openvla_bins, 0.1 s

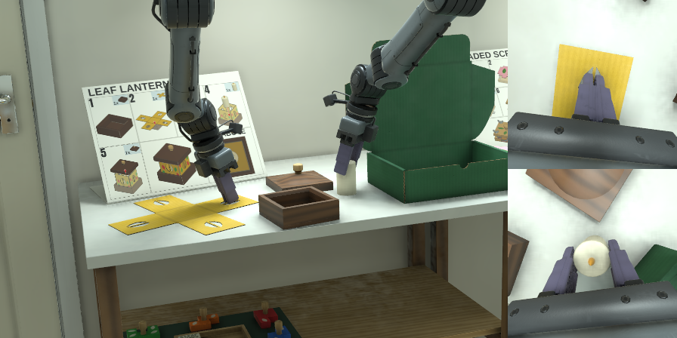R 213 -7 1769, -21 90 37, 51 -22 83, 43. L -54 63 1757, 33 86 40, 56 16 -81, 2. Base. Camera 481, -6 -97 -23

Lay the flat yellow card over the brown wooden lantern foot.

127 124 127 129 128 127 91 128 126 128 128 128 128 0 128 128 128
